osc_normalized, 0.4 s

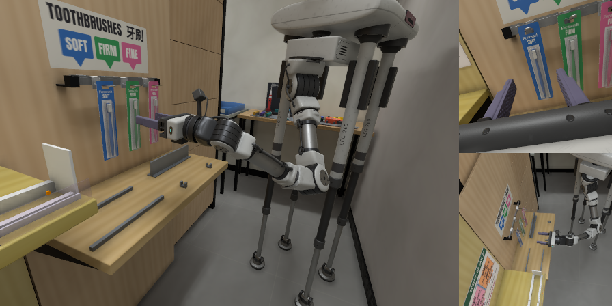R 796 -103 998, 46 -88 6, -89 -46 -1, 64. Base. Camera 1021 472 1120, -63 -70 -33, -75 65 7

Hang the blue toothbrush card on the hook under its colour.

[-0.004, 0.010, 0.003, 0.009, -0.001, 0.000, -0.16, 0.000, 0.000, 0.000]
